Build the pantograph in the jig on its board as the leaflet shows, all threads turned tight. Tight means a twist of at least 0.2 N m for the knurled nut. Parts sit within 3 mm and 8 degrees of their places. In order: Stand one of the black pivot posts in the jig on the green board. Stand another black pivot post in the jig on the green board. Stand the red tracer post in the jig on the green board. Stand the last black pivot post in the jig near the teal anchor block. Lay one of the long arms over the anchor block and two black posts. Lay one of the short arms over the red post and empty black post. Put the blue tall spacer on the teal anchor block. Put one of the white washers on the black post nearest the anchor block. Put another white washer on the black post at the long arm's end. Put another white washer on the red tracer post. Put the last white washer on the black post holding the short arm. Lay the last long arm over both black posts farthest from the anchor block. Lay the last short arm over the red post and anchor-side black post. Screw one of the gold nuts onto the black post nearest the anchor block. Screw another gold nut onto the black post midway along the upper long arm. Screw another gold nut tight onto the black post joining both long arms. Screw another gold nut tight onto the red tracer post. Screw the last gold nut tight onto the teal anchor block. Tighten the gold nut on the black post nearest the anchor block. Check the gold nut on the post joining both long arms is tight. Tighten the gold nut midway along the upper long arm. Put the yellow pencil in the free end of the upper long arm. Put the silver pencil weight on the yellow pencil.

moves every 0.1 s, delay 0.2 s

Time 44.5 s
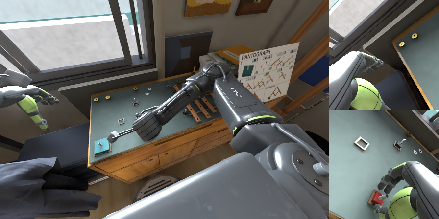C551 R477615312501600500463500593028t515525624i524568625m506568625r490542560l478539557e547558333 L406573306501600500535499406096t515512623i521394624m504394625r487393622l472396602e371563232 E479551

Rr500500502
Rr500500502
hold
Rl501500500
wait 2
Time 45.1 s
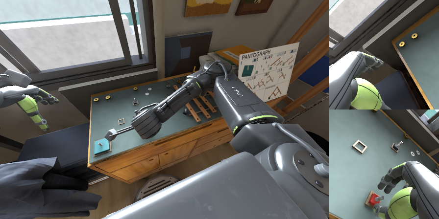C551 R477613312501600500463500593027t515526624i524568625m506568625r490540565l479539560e547557334 L406573306501600500535499406096t515512623i521394624m504394625r487393622l472396602e371563232 E479551

R502499500e500496500
hold
hold
hold
hold
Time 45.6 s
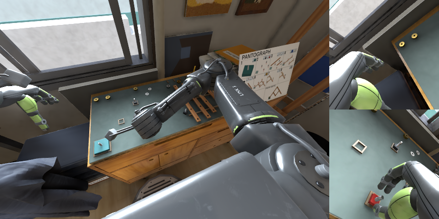C551 R477613312501600500463500593027t515526624i524568625m506568625r490540565l479539559e547556334 L406573306501600500535499406096t515512623i521394624m504394625r487393622l472396602e371563232 E479551

Rt500496501i500506502m500496498
Rt500484502i498518503m499484487
Rt500472501i495529501m499478470
Rt500469498i495528497m500481459
Rt500476496i494520495m501491465
Rt500487497i495509497m501497483
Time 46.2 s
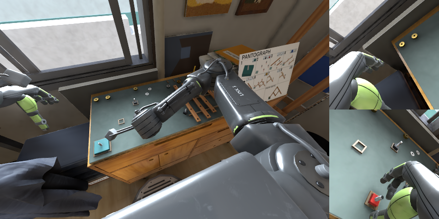C551 R477613312501600500463500593049t515506627i521591628m505548603r490540565l479539559e547555334 L406573306501600500535499406096t515512623i521394624m504394625r487393622l472396602e371563232 E479551

Rm500499494
Rm500500496
Ri500502499m500501497
R504498501500499500500t500508501i500491501
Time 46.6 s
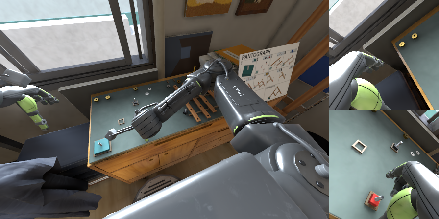C551 R477613312501600500463500593071t515488623i515604624m506543577r490540565l479539559e547556334 L406573306501600500535499406096t515512623i521394624m504394625r487393622l472396602e371563232 E479551

R513496506500494500500t500512501i500488501
R524493512499488501500t500515501i500488501
R535490517499482501500t500513500i500489500
R541489521500478501500t500513500i500488500e585487483
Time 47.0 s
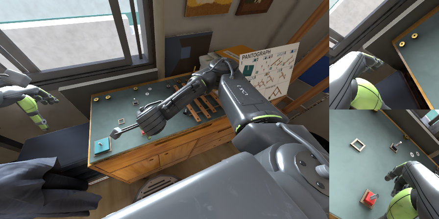C551 R480612314502600500458501591057t515497624i515594625m506544575r490540565l479539559e551555334 L406573306501600500535499406096t515512623i521394624m504394625r487393622l472396602e372563232 E479551

R544490523500476501500t500513500i500489500e586486470 Le500499500
R544491523499476500500t500513500i500489500
R544492523499476500500t500511500i500488500
R543493523500476500500t500509500i500488500
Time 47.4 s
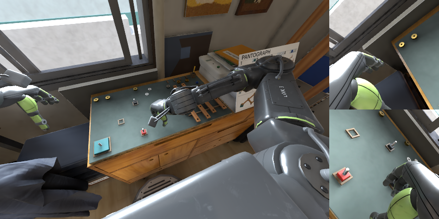C551 R497608323500600499431501572034t515513624i515581626m506544575r490540565l479539559e584549326 L405573306501600500535499406096t515512623i521394624m504394625r487393622l472396602e371563232 E479551

R541494523501476500500t500508500i500494500
R539496522501477500500t500502500i500495500
R539498521500478500500t500503500
R538498520500478500500t500501499i500496499
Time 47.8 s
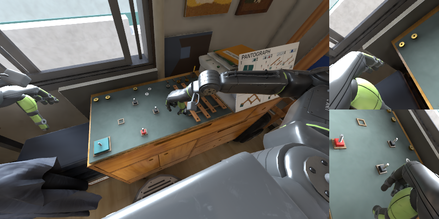C551 R515605333500600499410500544017t515524624i515569626m506544575r490540565l479539559e609548308 L405573306501600500535499406096t515512623i521394624m504394625r487393622l472396602e371563232 E479551

R528502514500483500500t500503500i500499500
R514507507500491500500t500503499i500495499m500500499
R505506502500496500500t501508499i501491498m500500497r500501498l500500498
Rt500501500i500501500m500499500r500501501l500499500
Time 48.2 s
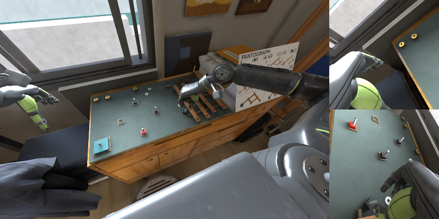C551 R529606341499600499402500519014t515526624i515566625m506544575r490540565l479539559e616550299 L405573306500600500535499406096t515512623i521394624m504394625r487393622l472396602e371563232 E479551

Ri499504501m500500501r500500501l500500501
Rl500500501
hold
hold
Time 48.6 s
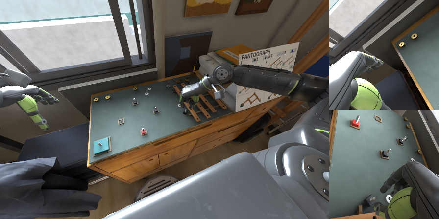C551 R530607341499600499401500517011t515529624i515565625m506543574r490540566l479539560e616550299 L405573306500600500535499406096t515512623i521394624m504394625r487393622l472396602e371563232 E479551

hold
R499499498
hold
R500499499
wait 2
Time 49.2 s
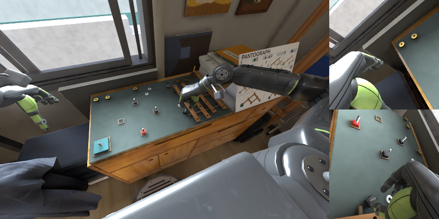C551 R530607341500600499401500517012t515528624i515566626m506544574r490540566l479539560e616550299 L405573306500600500535499406096t515512623i521394624m504394625r487393622l472396602e371563232 E479551

R500505499
R499511499501500499500
R499513499
R500510499
R501505499
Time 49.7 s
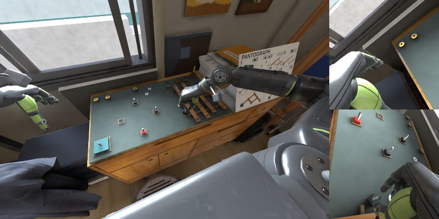C551 R530610341500600500401500517012t515528624i515566626m506544574r490540566l479539560e615551299 L405573306500600500535499406096t515512623i521394624m504394625r487393622l472396602e371563232 E479551

R500501499
hold
hold
Rt500504501i501494500
hold
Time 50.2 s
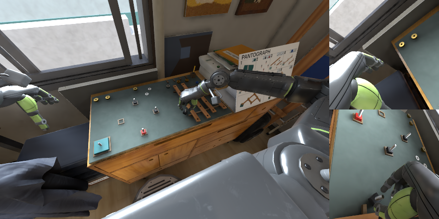C551 R530613341500600500401500517012t515528624i515566626m506544574r490540566l479539560e615551300 L405573306500600500535499406096t515512623i521394624m504394625r487393622l472396602e371563232 E479551

Rt500505500i501494500
Rt500506500i500494500
Rt500506500i500494500
Rt500505500i501494500
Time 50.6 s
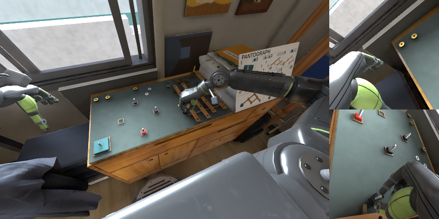C551 R530613341500600500401500517005t515532625i516560626m506544574r490540566l479539560e615551300 L405573306500600500535499406096t515512623i521394624m504394625r487393622l472396602e371563232 E479551

Rt500506499i501493499
Rt500504498i501495498
Rt500508497i501492497m500500498r500500498l500500498
Rt501512495i502488495m500500497r500500497l501500497
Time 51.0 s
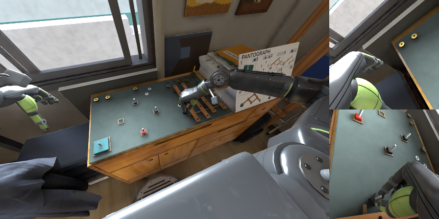C551 R530613341500600500401500517000t515536625i516555626m506544574r490540566l479539560e615551300 L405573306500600500535499406096t515512623i521394624m504394625r487393622l472396602e371563232 E479551

Rt502513496m500500497
Rm500500497r500500497l501501497
Rm500500497r500500497
Rm500500497l500500498
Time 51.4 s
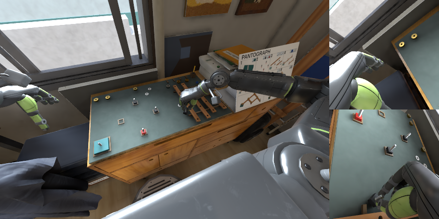C551 R530613341500600500401500517000t515537624i516554626m506544571r490540563l479539557e615551299 L405573306500600500535499406096t515512623i521394624m504394625r487393622l472396602e371563232 E479551

Rm500500497r500500497l500500498
R500498499
R499492499m500500497r500501497l500501498
R496487498500503501500
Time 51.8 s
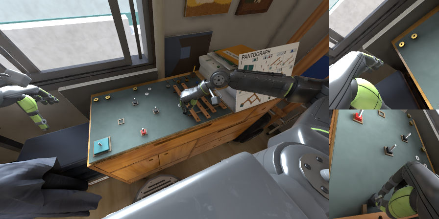C551 R530613341500600500401500517000t515537624i516554626m506544568r490540560l479540554e615551299 L405573306500600500535499406096t515512623i521394624m504394625r487393622l472396602e371563232 E479551

R490488496500510501500m500500497l500501498
R484491494500517500500m500500497r499501499e497495504
R478493492500523499500e493493509
R475495492500525500500
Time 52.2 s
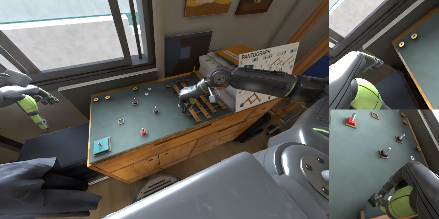C551 R527609340500600500404500527000t515537624i516554626m506544565r490541557l478541552e615551299 L405573306500600500535499406096t515512623i521394624m504394625r487393622l472396602e371563232 E479551

R475496492500525500500m500501499r500501499l500501499
R477497493500523500500
R484500495500517500500
R491502497500511500500
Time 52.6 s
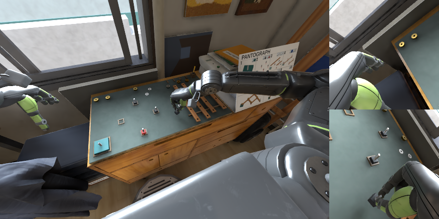C551 R516607337501600500419501559000t515537624i516554626m506545563r490542557l478542551e611549306 L405573306500600500535499406096t515512623i521394624m504394625r487393622l472396602e371563232 E479551

R496501498
hold
hold
R501502499502503502500
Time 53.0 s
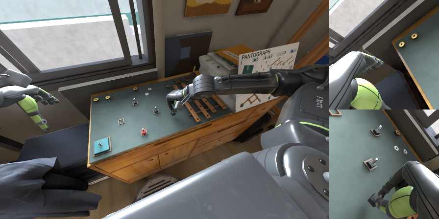C551 R513608336501600499428501569000t515537624i516554626m506545562r490542556l478542551e606549311 L405573306501600500535499406096t515512623i521394624m504394625r487393622l472396602e371563232 E479551

R501505498503506503500
R501507498503507503500
R501507498503506503500
R501507498502504502500
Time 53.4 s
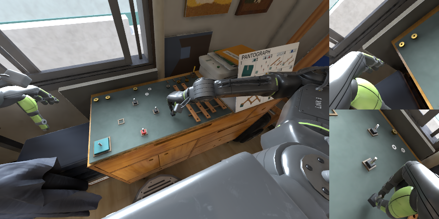C551 R513610336498600502432497573000t515537624i516554626m506545562r490542556l478542551e606550311 L405573306501600500535499406096t515512623i521394624m504394625r487393622l472396602e371563232 E479551

R501505498
R500502499
hold
R501500499
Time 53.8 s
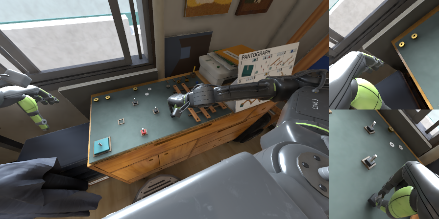C551 R513613336496600505436494576000t515537624i516554626m506545562r490542556l478542551e606552311 L405573306501600500535499406096t515512623i521394624m504394625r487393622l472396602e371563232 E479551

hold
Rt502509497i501491497r500501500
Rt501503499i501497499
Rt500499500i500501500r500499500
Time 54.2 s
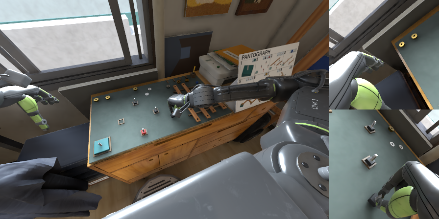C551 R513613336496600505436494576000t515537624i516554626m506545562r490542556l478542551e606552311 L405573306501600500535499406096t515512623i521394624m504394625r487393622l472396602e371563232 E479551

Rt500497500i500503500r500499500
Rt500495500i499505500
Rt500493500i499508500m500499505r500499504l500498504
Rt500496500i499506500m500499504l500499503
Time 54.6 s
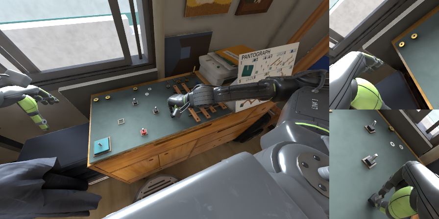C551 R513613336496600505436494576001t515535624i516557626m506545562r490542556l478542551e606552311 L405573306501600500535499406096t515512623i521394624m504394625r487393622l472396602e371563232 E479551

Rt500499500m500499508r500499507l501498506
Rm500500505
Rr500500504l500500503
Ri500499500m500500502r500500502l500500502
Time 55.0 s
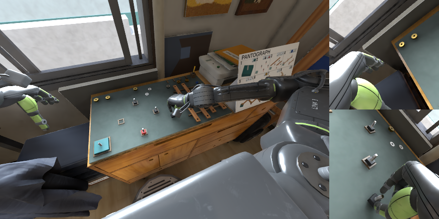C551 R513613336496600505436494576008t515530624i515563626m506544569r490540562l478540555e606552311 L405573306501600500535499406096t515512623i521394624m504394625r487393622l472396602e371563232 E479551

Rm500500502r500500502l500500502
Rm500500502
Rm500500502
Rt500495501i500506501m499500505
Rt499483502i501519502m499502520
Rt500468501i503531501m498522542
Rt501467499i506533498m498554546
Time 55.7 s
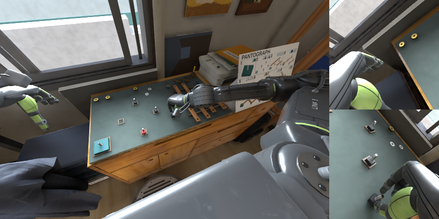C551 R513613336496600505436494576009t515530625i515564626m506544574r490540566l478540559e606552311 L405573306501600500535499406096t515512623i521394624m504394625r487393622l472396602e371563232 E479551

Rt501472496i506525496m501554530l501499501
Rt500485497i505513497m502537511
Rm502519500
hold
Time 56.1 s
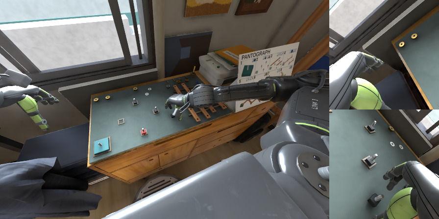C551 R513613336496600505436494576084t515495625i521600626m504588625r490540566l479539559e606552311 L405573306501600500535499406096t515512623i521394624m504394625r487393622l472396602e371563232 E479551

hold
R500496500498506498500t500508501i501488501m500492500
R499494500495512497500t500511501i501485501m500488500
R498491499496519498500t500515501i500487500m500488500e483493514
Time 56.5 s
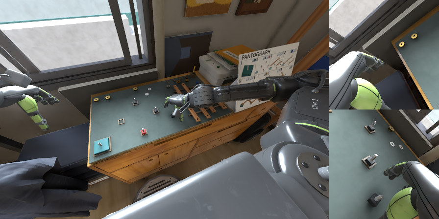C551 R513613336496600505436494576096t515488623i523606624m506606625r490540566l479539560e606552311 L405573306501600500535499406096t515512623i521394624m504394625r487393622l472396602e371563232 E479551

R499490499499523499500t500512500i500489500m500488500e481494516
R500496499500518500500t500512500i500488500m500488500e484498512
R500503499500511500500t500513500i500487500m500488500
R500504499t500513500i500488500m500488500
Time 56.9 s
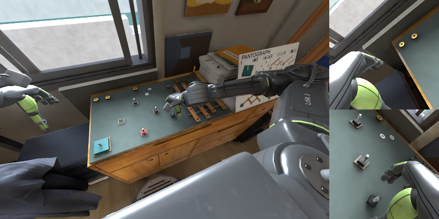C551 R513610336500600500458500591073t515503624i524589625m506592625r490540566l479539560e600550316 L405573306500600500535499406096t515512623i521394624m504394625r487393622l472396602e371563232 E479551

R500501499500501500500t500511500i500490500m500488500
Rt500509500i500495500m500489500
Rt500502500i500496500m500495500
Rt500503500m500497500
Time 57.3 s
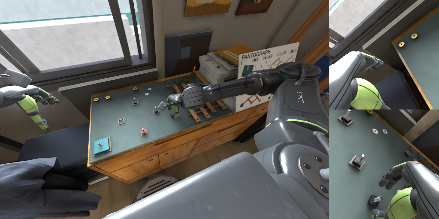C551 R512611336499600500467500594042t515518624i524573625m506577625r490540566l479539560e597550318 L405573306501600500535499406096t515512623i521394624m504394625r487393622l472396602e371563232 E479551

Rt500501500
R501502500
R501508500t500502500
R501513499
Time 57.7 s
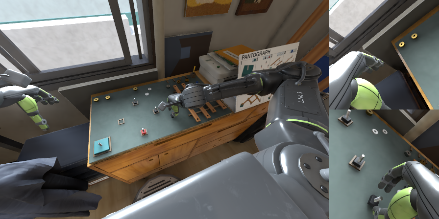C551 R512611336499600500467500594033t515522624i524570625m506570625r490540566l479539560e597550319 L405573306501600500535499406096t515512623i521394624m504394625r487393622l472396602e371563232 E479551

R501513499
R501510499
R500505499
hold
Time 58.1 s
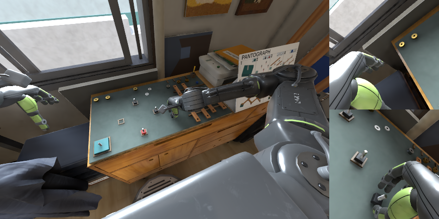C551 R513616336499600500467500594031t515524624i524569625m506570625r490540566l479539560e597553319 L405573306501600500535499406096t515512623i521394624m504394625r487393622l472396602e371563232 E479551

hold
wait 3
R501498500
hold
hold
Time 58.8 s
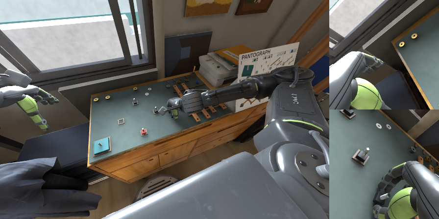C551 R513618336499600500467500594031t515524624i524569625m506570625r490540566l479539560e596554319 L405573306501600500535499406096t515512623i521394624m504394625r487393622l472396602e371563232 E479551

hold
Rt500505500i500495500m500495500
hold
Rt500505500i500495500m500495500
Rt500505500i500495500m500495500
Rt500504500i500495500m500495500
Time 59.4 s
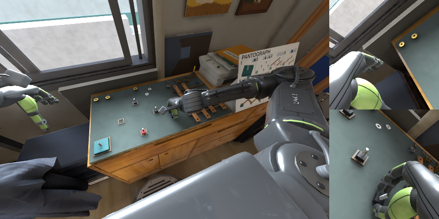C551 R513617336499600500467500594024t515527625i524566625m506566625r490540566l479539560e597554319 L405573306501600500535499406096t515512623i521394624m504394625r487393622l472396602e371563232 E479551

Rt500504500i500494500m500495500
Rt500503499i500498499m500499499
R501500499t501509497i499497498m500497498r500500498l500501498
Rt501515495i499495498m500495497r500500497l500500497
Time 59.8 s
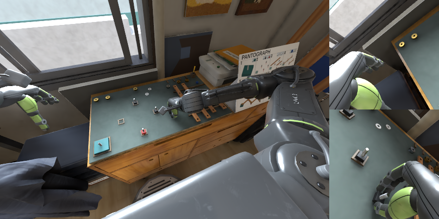C551 R513617336499600500467500594017t515530625i524561626m506562626r490540566l479539560e597554319 L405573306501600500535499406096t515512623i521394624m504394625r487393622l472396602e371563232 E479551

Rt501515495i499494498m500494497
Rt501514496i499493498m500493497r500500497l501500497
Rr500500497
Rl501501498
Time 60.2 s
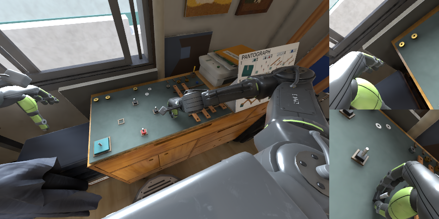C551 R513617336499600500467500594016t515532624i524562625m506562625r490540563l479539557e597554319 L405573306501600500535499406096t515512623i521394624m504394625r487393622l472396602e371563232 E479551

Rr500500497l500500498
hold
R499496499r500501497l500500498
R496490499
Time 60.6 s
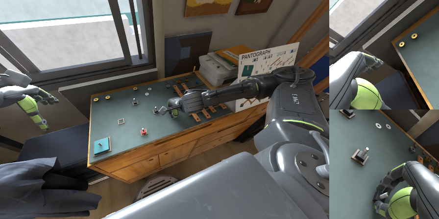C551 R513617336499600500467500594015t515532624i524562625m507562625r490540560l479540554e597554319 L405573306501600500535499406096t515512623i521394624m504394625r487393622l472396602e371563232 E479551

R488485497
R475485495r499501498l500501499
R463486495500500499500e458491524 Le500501500
R456486494e450491525
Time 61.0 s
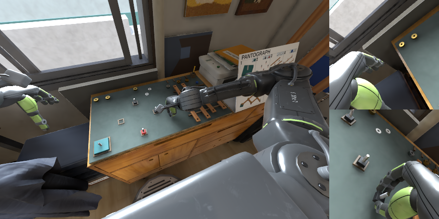C551 R509613335499600500467500594015t515532624i524562625m507562625r491541558l479540553e594552320 L405573306500600500535499406096t515512623i521394624m504394625r487393622l472396602e371563232 E479551

R453487493r500502499l500501499e447493520 Le499498498
R452491492500499500500e446495516
R452494492e448498512
R452496493e448500507 Le501503502
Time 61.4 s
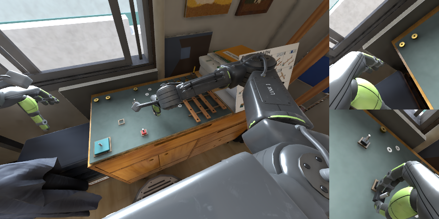C551 R490609333501600500467500594015t515532624i524562625m507562625r490542556l478541551e574549330 L406573306501600500535499406096t515512623i521394624m504394625r487393622l472396602e371563231 E479551

R452500492e449502504
R452501493501500501500e450503500
R453501493e453505497
R454502493501499502500e454505493
